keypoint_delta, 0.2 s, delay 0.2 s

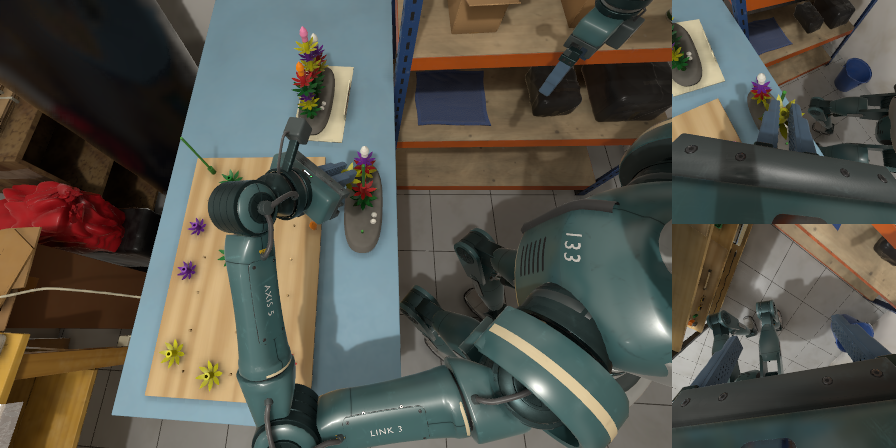R 404 481 472, 0 100 0, 74 0 68, 110. L -24 446 249, 53 65 55, 73 0 -69, 12. Base. Camera 681, -8 94 33, 100 9 0

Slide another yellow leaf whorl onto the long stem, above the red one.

L523501525490500508508500491 B500500500
